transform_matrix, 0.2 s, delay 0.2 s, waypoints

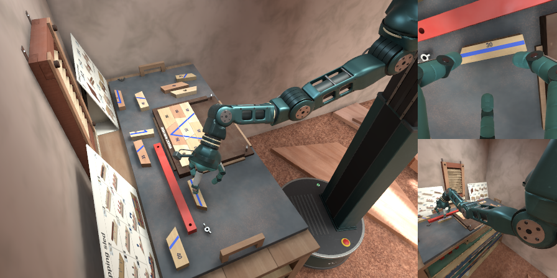R 720 200 117, 15 6 -99, -48 -87 -13, 71, tips 0 -44 153, 38 22 153, -38 22 153. Base. Camera 766 730 872, -9 -69 -72, -99 12 1
matrix: 0.863 -0.482 0.153 0.720 -0.495 -0.867 0.060 0.200 0.104 -0.127 -0.986 0.117; gripper: 0.071; thumb: 0.000 -0.044 0.153; index: 0.038 0.022 0.153; middle: -0.038 0.022 0.153
base: 0.000 0.000 0.000

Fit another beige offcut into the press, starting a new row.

matrix: 0.864 -0.478 0.157 0.720 -0.492 -0.868 0.063 0.200 0.106 -0.132 -0.986 0.117
base: -0.004 0.000 0.147
